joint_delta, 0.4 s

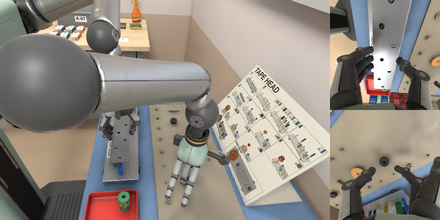R joints 113 23 -129 80 -64 24 -92, 624 -206 65, 1 0 -100, -53 -85 0, 43, tips 0 -31 145, 23 102 129, 0 30 147, -23 101 131. L joints 114 3 -107 107 -67 19 14, 418 -56 98, -1 -1 -100, 100 0 -1, 51, tips 0 35 145, 23 -33 147, 0 -33 147, -23 -34 147. Torso joints 712. Base. Camera 476 -539 583, 14 77 -63, 99 -12 7

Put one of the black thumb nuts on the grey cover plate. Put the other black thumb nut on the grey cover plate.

R500500500500500500500499t500501500i500500500m500500500r500503497 L484497490499506482500485t500487498i500507499m500507498r500507499 B500500500
